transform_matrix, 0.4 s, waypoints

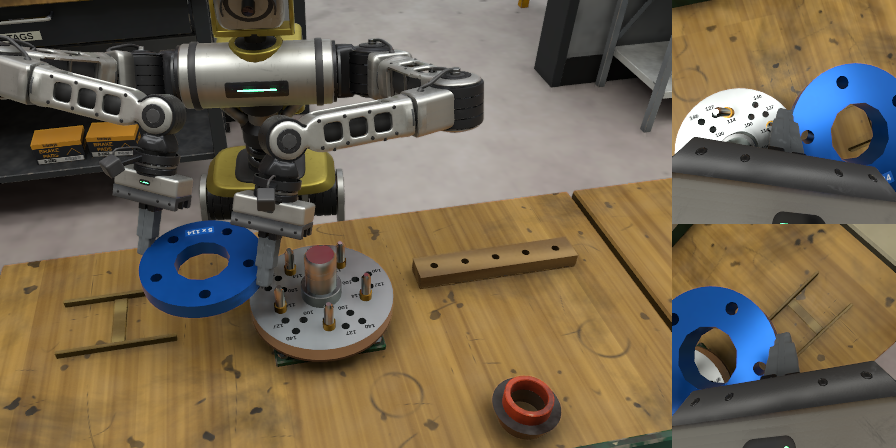R 439 -169 142, 45 -21 -87, -41 -91 0, 0. L 520 20 144, 46 -18 -87, -38 -92 -1, 0. Camera 1223 98 841, -76 3 -65, 5 100 -1
right matrix: 0.795 -0.408 0.448 0.439 -0.353 -0.913 -0.205 -0.169 0.493 0.005 -0.870 0.142; gripper: 0.000
left matrix: 0.801 -0.381 0.463 0.520 -0.334 -0.925 -0.183 0.020 0.498 -0.008 -0.867 0.144; gripper: 0.000

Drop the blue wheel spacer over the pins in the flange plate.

right matrix: 0.789 -0.393 0.473 0.441 -0.352 -0.919 -0.176 -0.077 0.504 -0.028 -0.863 0.180
left matrix: 0.792 -0.421 0.443 0.514 -0.356 -0.907 -0.226 0.090 0.497 0.022 -0.867 0.180
